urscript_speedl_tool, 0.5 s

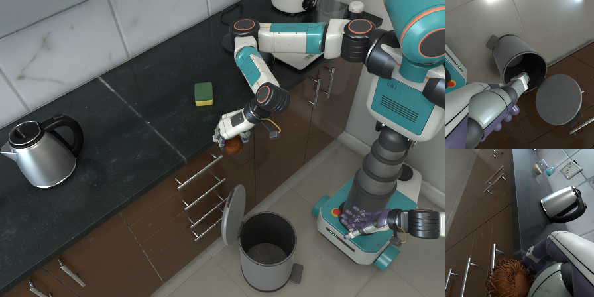R -42 831 698, -11 97 21, -98 -7 -20, 43, tips 15 15 122, 21 75 123, 4 72 123, -12 67 120, -28 69 108. L 300 1000 541, -82 -3 57, 3 -100 -2, 0, tips 64 -96 80, 23 -88 109, 5 -93 116, -14 -87 111, -33 -77 96. Camera 1760, -6 77 63, 100 8 0

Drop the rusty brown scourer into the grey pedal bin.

speedl(in_tool([0.148, -0.165, 0.089, 0.04, -0.12, 0.21]), a=5) # right
rq_move(176) # right
set_thumb([0.000, 0.000, 0.000]) # right
set_index([0.000, 0.000, 0.000]) # right
set_middle([0.000, 0.000, 0.000]) # right
set_ring([0.000, 0.000, 0.000]) # right
set_little([0.000, 0.000, 0.000]) # right
speedl(in_tool([0.001, 0.000, 0.001, 0.00, 0.00, 0.00]), a=5) # left
rq_move(255) # left
set_thumb([0.000, 0.000, 0.000]) # left
set_index([0.000, 0.000, 0.000]) # left
set_middle([0.000, 0.000, 0.000]) # left
set_ring([0.000, 0.000, 0.000]) # left
set_little([0.000, 0.000, 0.000]) # left
